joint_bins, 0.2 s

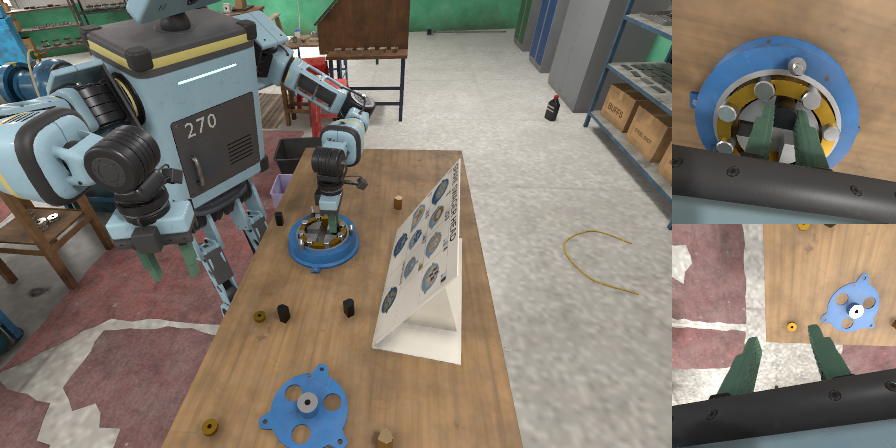R joints 124 59 -114 96 -77 88 -101, 460 -376 315, 0 0 -100, 70 71 -1, 51. L joints 65 27 -79 101 61 -91 101, 395 95 74, 0 0 -100, 50 -87 0, 21. Torso joints 515. Base. Camera 971 -531 745, -53 58 -62, 77 63 -6

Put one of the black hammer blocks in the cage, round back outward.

128 128 128 128 128 128 128 117 126 128 127 126 126 130 127 0 128 128 128 128
